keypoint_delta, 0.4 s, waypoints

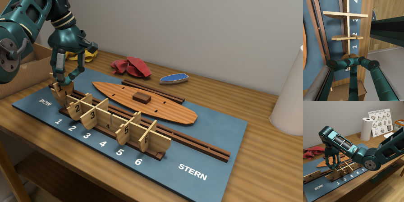R -246 313 551, -20 95 -25, -84 -29 -46, 1, tips 0 -7 150, 6 3 151, -11 6 152. Camera 452, 2 56 82, 100 -3 0

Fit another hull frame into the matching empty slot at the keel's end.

R500541500519507511480493489t500520486i473485477m531483476
